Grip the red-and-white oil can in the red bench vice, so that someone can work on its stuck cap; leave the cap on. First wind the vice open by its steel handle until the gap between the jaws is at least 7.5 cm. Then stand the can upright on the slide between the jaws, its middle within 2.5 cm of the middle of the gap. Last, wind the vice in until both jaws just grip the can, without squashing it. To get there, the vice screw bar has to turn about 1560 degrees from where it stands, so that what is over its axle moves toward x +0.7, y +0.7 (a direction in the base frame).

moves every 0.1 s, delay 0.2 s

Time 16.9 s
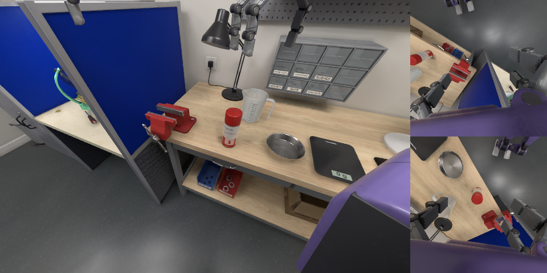C545 R538520345500600500407500463128e600480292 L430508325500600500407500463128e399471250

hold
L501506499500498498500
L502516498501494495500
L503526497502491491500
L503532496503488488500
L504535497503487487500e474524486
L505534498502487487500
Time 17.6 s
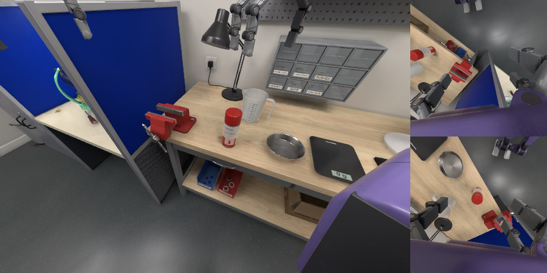C545 R538520345500600500407500463128e600480292 L431516324509600503412510454128e395475248

L506533499502487486500
L506533499502487486500
L505533500501487485500
L505532502501487485500
L505531503502488486500
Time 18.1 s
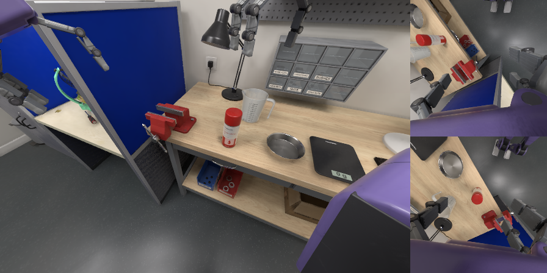C545 R537520345500600500407500463128e600480292 L434535323532594512431532435128e382487240

L506530503502488486500e488516483
L507529503502488485500e490515485
L507529504502487485500e491516487
L507530504501487486500
L508529504501487486500
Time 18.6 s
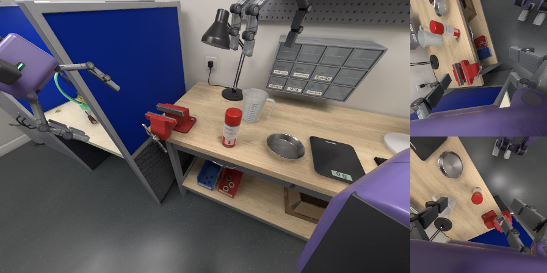C545 R538520345500600500407500463128e600480292 L438551325553581524460549423128e375497232

L509529504501487487500
L509530504501486487500
L509529503501486488500
L510529502501486488500
L510529502500485488500
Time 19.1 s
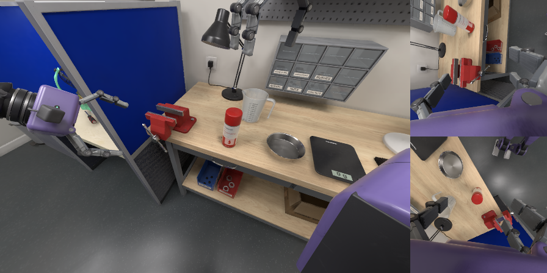C545 R538520344500600500407500463128e600480292 L442567327563566541495556417128e371505227

L510530501500484489500
L511530501500484489500
L512529500501485489500
L512529499501485489500
L512530499501484490500e497524513
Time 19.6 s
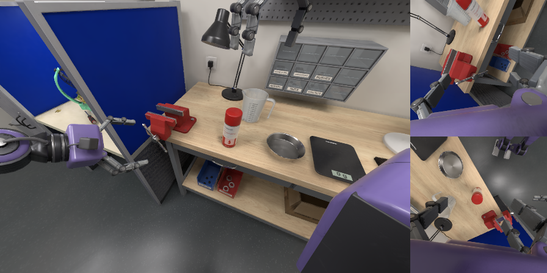C545 R538520344500600500407500463128e600480292 L448583328562552559531553421128e369513227

Re500500501 L511528499501486491500e498527513
L508523499501489493500e499525511
L506513499501493495500e499517506
L503506499
hold
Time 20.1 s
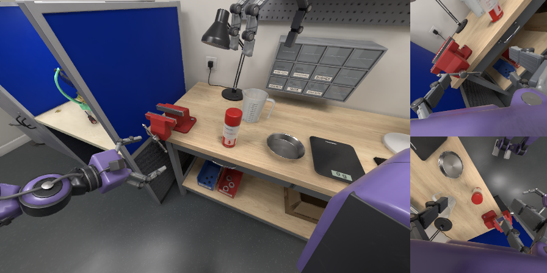C545 R537520345500600500407500463128e600480292 L454598327553541574558547433128e368526234

hold
hold
L503503510
L506507521
L509510529
L509510532
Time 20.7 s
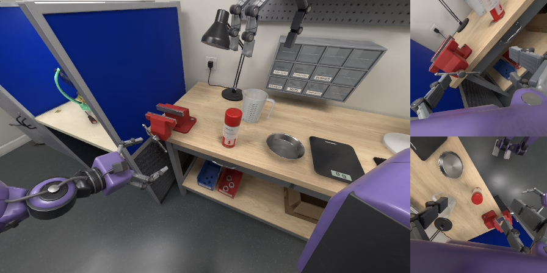C545 R537521345500600500407500463128e600480292 L455599329552540575559547434128e369528237

L509503534
L506498535
L487505529
R501501500 L469517520
R502504500500503503500 L466533512
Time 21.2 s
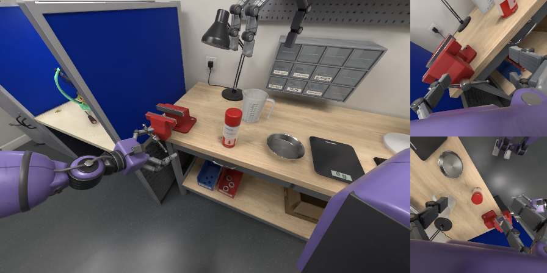C545 R537521345500600500407500463128e600480292 L459602346552540575559547434128e374532252

R504508502501507507500 L473547507
R508512504500511510500 L490554499
R510514504499513511500 L507553492
R511514502498514512500 L526540485
R511514502498514512500 L539528479
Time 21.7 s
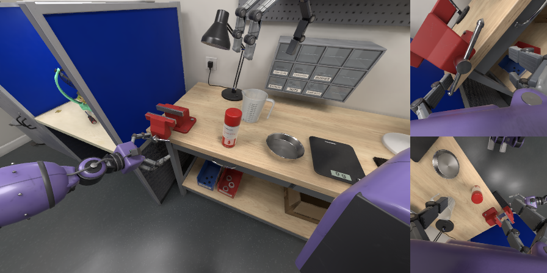C545 R540524345491600501404492473128e607487292 L449619353553540575557549434128e373554246

R510514503496514512500 L545508476
R510514502495514511500 L544494473
R510513501494514510500 L515486471
R509512500493513510500 L483484471
R505512501493513510500 L468473482
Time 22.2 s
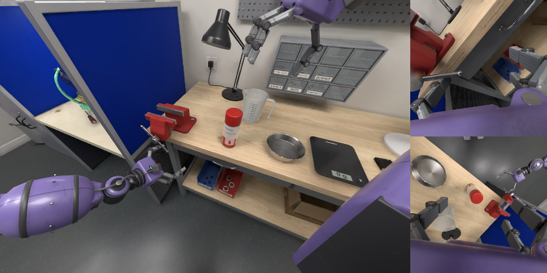C545 R545532346469595502405469500128e620507292 L467627344552540576560547435128e378556255

R504513502493514509500 L471461496
R506514503491514508500 L477454510
R507513503490514508500 L483456518
R505512502491514508500 L492473527
R503512502491514508500 L497494533
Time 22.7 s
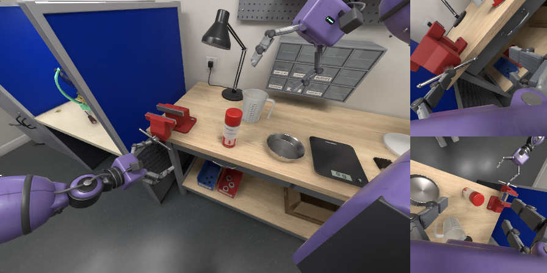C545 R549539347452588499416455530128e626525291 L455611339552541575559547434128e371541243

R503513503490513507500 L491518528
R503513503490513507500 L481537516
R502513502490514507500 L488550502
R501513502490514506500 L501559493
R501513504490514506500 L521549487
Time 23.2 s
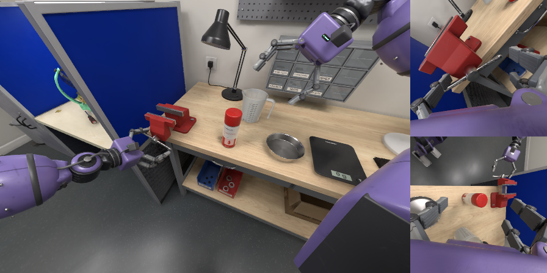C545 R551546349439579498435452558128e629537288 L449610352553540575558548434128e372545247

R502514503490513507500 L538534480
R503514502490513507500 L547511476
R503514502490514507500 L548495471
R502514502490514508500 L520488468
R502515501490513508500 L485485471
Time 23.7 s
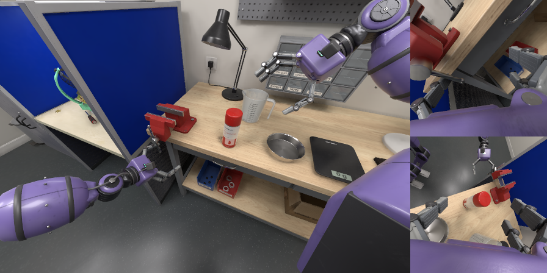C545 R553553350430571501459459582128e632547283 L461628347551539576560548435128e377560250

R500516501490513508500 L468473483
R500517502490513508500 L470460497
R502519504491513509500 L477454509
R503520504491513510500 L483457518
R502521503491512510500 L492474527
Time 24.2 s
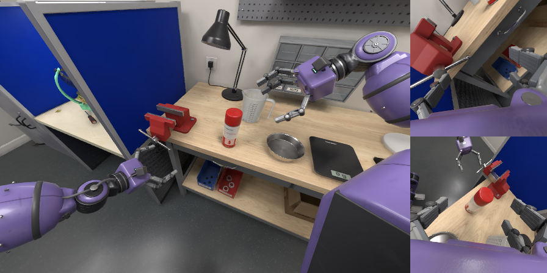C545 R553561351420560508488472595128e633558275 L457616337552540575559547434128e371546242

R502521503491511511500 L498494533
R502523503491511512500 L491519528
R502523503492510513500 L481537517
R501519501493507511500 L488549503
R500515502494505509500 L501558494
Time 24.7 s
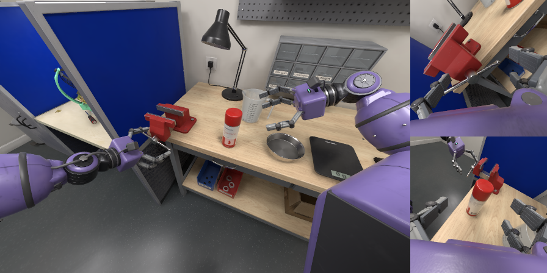C545 R554573353412545518515489598128e632571265 L451607350552541575559546434128e372541246

R500509503497503505500 L521549487
L538534479
L548511475
R500500499 L548496471
L519488468
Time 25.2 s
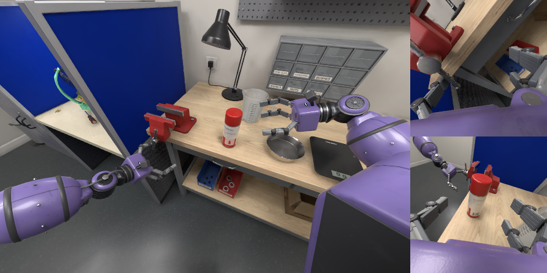C545 R555580354409534522524500597128e630579260 L456628348551539576559549435128e376562246

L484484472
L468472484
L470461497
L477455509
R502501501 L483457518
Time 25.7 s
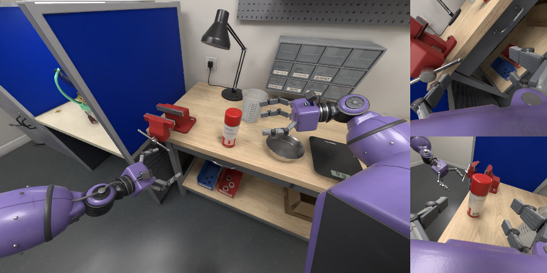C545 R555580354409534522523500597128e630579260 L459620336552540575559547434128e372552243

L491473528
L497494534
L491518528
L482537516
R499499499 L488549502
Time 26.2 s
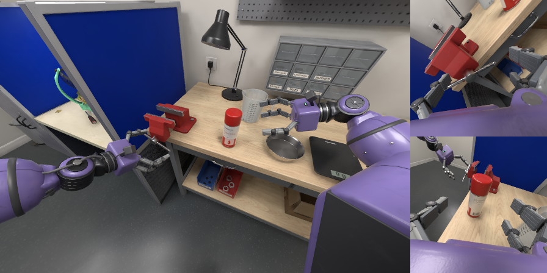C545 R555580354409534522523500597128e630579260 L452604347552541575559546434128e371539245

L502558494
L522549487
R500501501 L538534480
L547511476
L550496473
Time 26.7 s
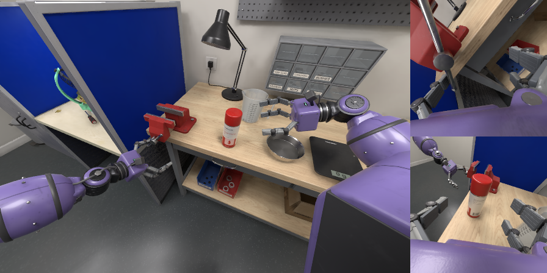C545 R555580354409534522523500597128e630579260 L452626349552540576558549435128e374561243

L535493480
L515497492
hold
hold
hold
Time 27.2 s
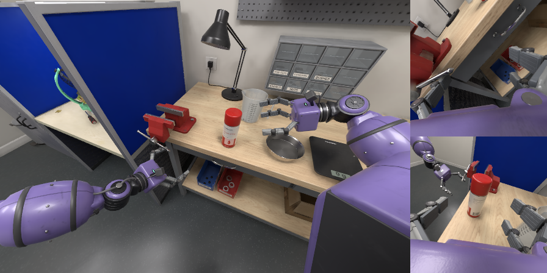C545 R555580354409534522523500597128e629579260 L469626341552540576559547434128e377560252

hold
R494506501 L484495488
R486512504 L469488478
R477514505 L466474484
R472514506500500500500 L472460498
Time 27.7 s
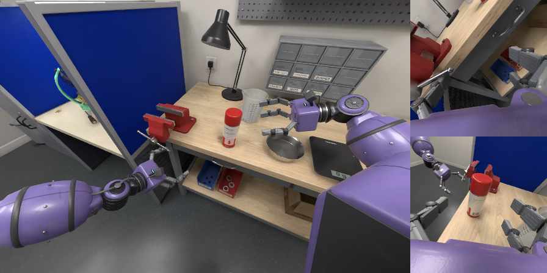C545 R554581354409534522523500597128e629580260 L466626339552541575559547434128e375558249

R469513508 L478455511
R468510509 L483457519
R470506507 L491473528
R474502506 L497494533
R481501505 L492519528
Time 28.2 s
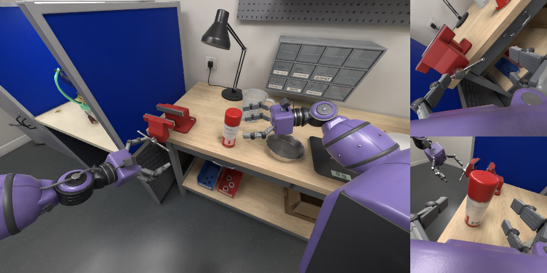C545 R539588358408534522523500597128e625583267 L452606339552541575559547434128e369540239

R487501503 L482537517
R493500501 L488549502
R497500500 L501557493
L522549487
R500500501 L538536480
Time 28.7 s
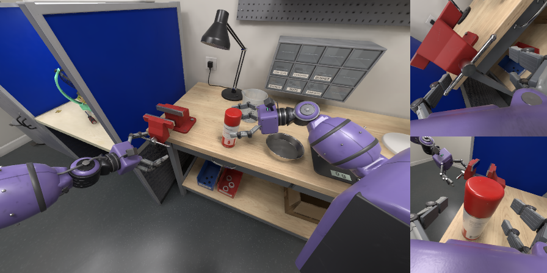C545 R529589360409534522523500597128e623584273 L447616351553540575557548434128e372553243

L548512477
L548495472
L520488469
L485485470499501500500
L468473483
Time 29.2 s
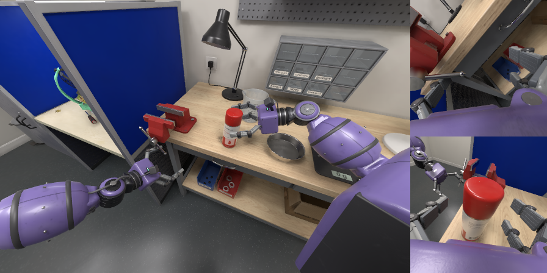C545 R529589360409534522523500597128e624584272 L465627342552540576560547435128e376561248

R498500500 L471460497
L477454510
L482457518
L492474527
L498494534
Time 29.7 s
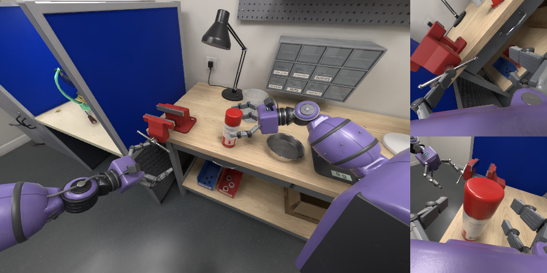C545 R529589360409534522523500597128e624584273 L453611336552541575559546434128e369545237

L491519528
L481537516
L488549502
L501558494
L522549487
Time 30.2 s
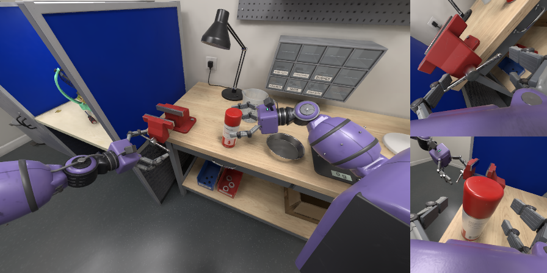C545 R529589360409534522523500597128e623584273 L448610350553540575558547434128e371548243

L538534480
L547510477e507507515
L550495474
L535493481
L515496492
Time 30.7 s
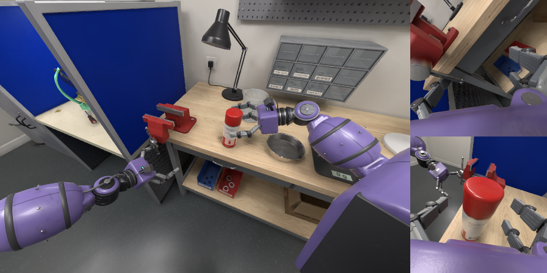C545 R529589360409534522523500597128e624583273 L460628344551540576560547435128e376564244

hold
hold
hold
hold
R500500500500500500460 L484495487
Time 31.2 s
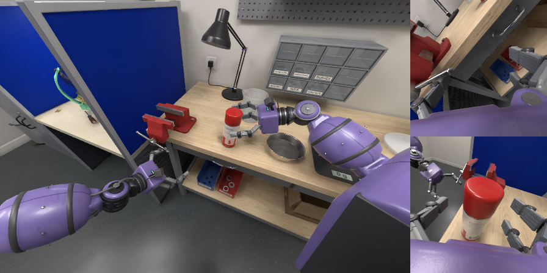C545 R529588360409534522523500597128e624583273 L469626339552541575559546434128e377562248

R500500500500500500460 L469487478
R499499499500500500460 L466473484
R500500499 L472461497
L478454510
R501501501500500500460 L482457519
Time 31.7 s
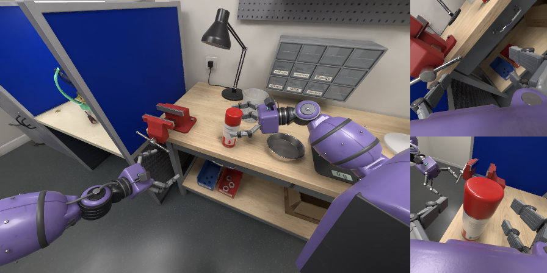C545 R529588360409534522523500597127e624583273 L458620333552541575559546434128e371555238

R500500500500500500460 L491473528
R500500500500500500478 L498494533
L491519528
L481538517
R499501500 L488549503
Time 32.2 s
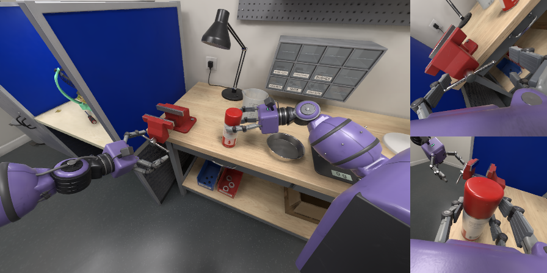C545 R529588360409534522523500597064e624584273 L451604345552541575559546434128e370541241

L502558494
L522548487
L538534481
R500501500 L547511477
L547496472
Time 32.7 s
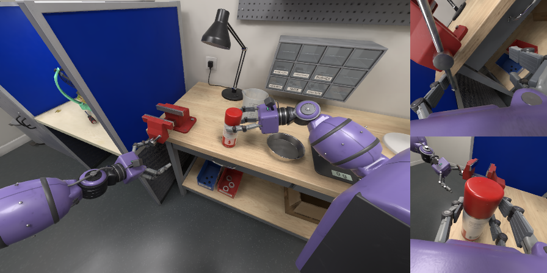C545 R529588360409534522523500597064e624583273 L451625347552540575558548434128e374563240

L519488469
R500499500 L485484471
R499493500 L469472484
R499483500500499500500 L471460498
R500471501500498500500 L477454510
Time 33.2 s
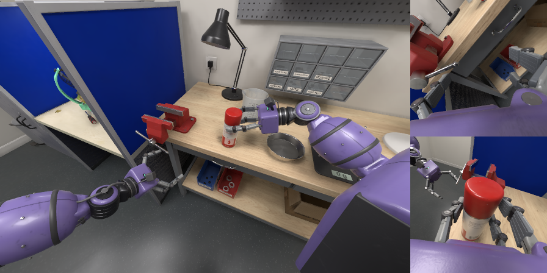C545 R529588360408534522523500597064e623584273 L461624334552541575559546434128e372559239

R500462501500498500500 L482457517
R495455501500498500500 L491473527
R489453502500498500500 L498494534
R480458505 L491519528
R471464507501498501500 L481538516
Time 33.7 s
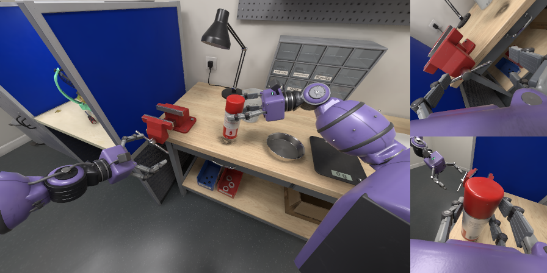C545 R528572360408534519520500598064e626575279 L450603340552541575559546434128e368540237

R462472506 L488550502
R456479509500499500500 L501558494
R453487511500499500500 L521548487
R453491512500499501500 L538534481
R454493510500499501500 L547512476e507510512
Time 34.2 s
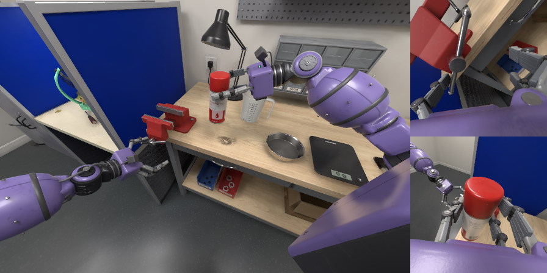C545 R511554364408535516517500599064e621562295 L448621348553540575558548434128e372559240

R454495510501499500500 L547495472e504497513
R453496510501499500500 L520487468
R453497509500499501500 L486483471
R451499509500498501500 L469474482
R451500510 L470461496
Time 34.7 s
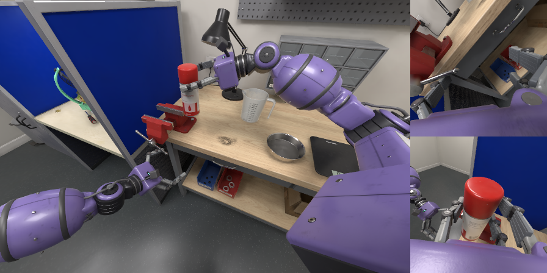C545 R485551370407535513514500599064e606558314 L465625336552540575559546434128e374563241

R457501510500499500500 L476454510
R465501508500499500500 L483456518
R474502505500499500500 L492473527
R481503503500499500500 L498493533
R490503502 L493513527
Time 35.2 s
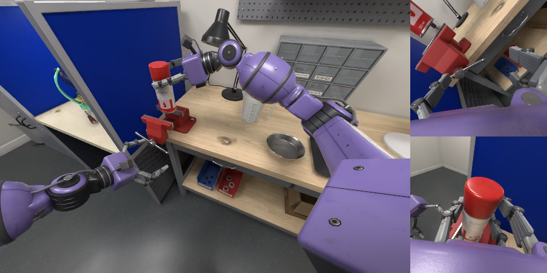C545 R462551375407534510511500599064e586561327 L451606336552541575559546434128e368543233

R497501501 L483527516
L485537504
L491546499
L503545495
L513540491
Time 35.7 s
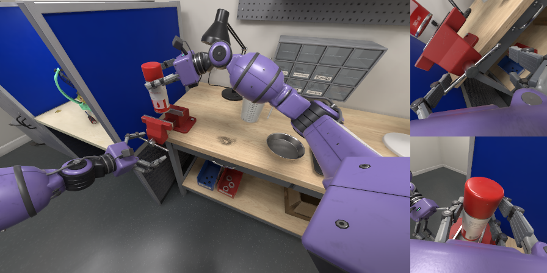C545 R457551376407534509510500599064e581562329 L446612348553540575558547434128e370551239

L511525492
L504510495
hold
hold
R500505500
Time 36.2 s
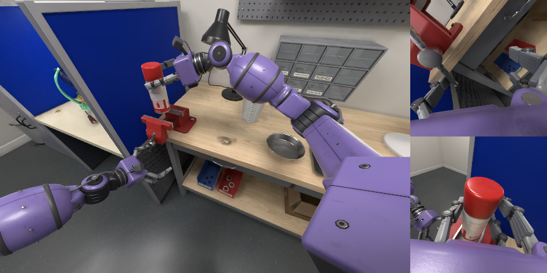C545 R457552376407534509510500600064e581562329 L450627345552540575559547434128e373565238

R500511500
R500519500
R500524500
R500528500
R500528499
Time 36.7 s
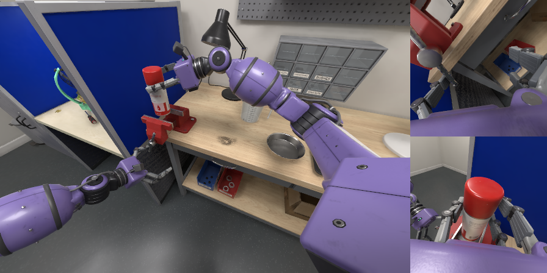C545 R457556376407535509510500600064e581564328 L450628345552541575559546434128e373565238

R500525499
R501520500
R501514500
R500508500
R500504500
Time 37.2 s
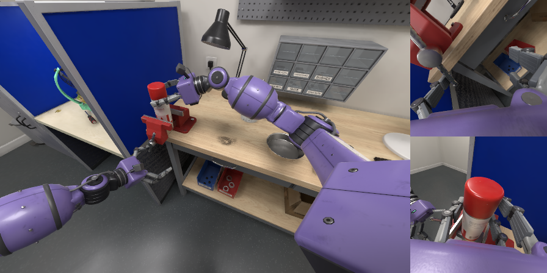C545 R457570376407534509510500599064e582572325 L450628345552541575559546434128e373565238

R500503499
hold
R500502500
hold
hold
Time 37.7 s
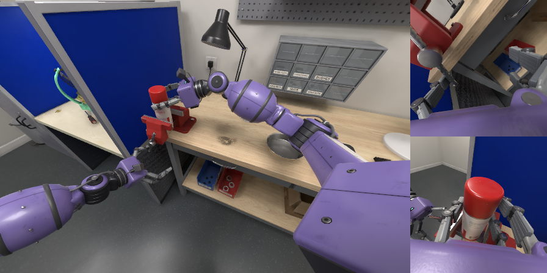C545 R456573376406534510510500599064e582573324 L450628345552541575559546434128e373565238

R500502500500500500540 L491487503
R500502500500500500540 L484472506
R500502500499500500540 L486463506
R500501500499499500540 L496463502
R500500500500500500528 L508463497
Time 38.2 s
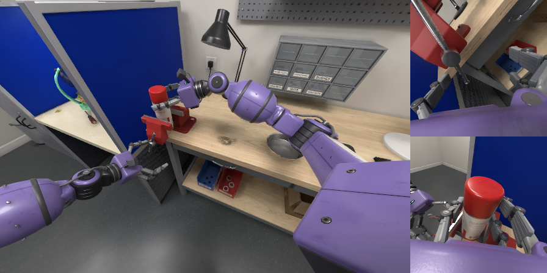C545 R457573376406534510510500599073e582573324 L446620347552540575559546434128e372560237

L517466493
L525474490
L531483488
L536495486e505500514
R502500500 L537506485e506512515
